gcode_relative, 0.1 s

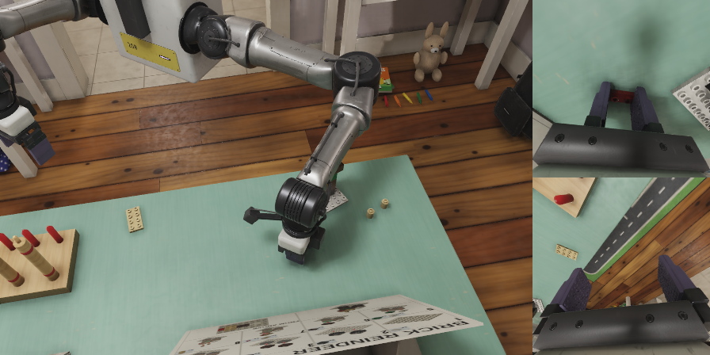R 542 94 195, 0 0 -100, 0 -100 0, 94. L 387 647 14, 0 -1 -100, -100 -9 0, 31. Base. Camera 775 846 805, -51 -36 -78, -52 85 -5

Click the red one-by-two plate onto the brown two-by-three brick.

T2 G91 G1 X-6.8 Y-0.3 Z13.7 A0.0 B0.0 C2.1 S0.3
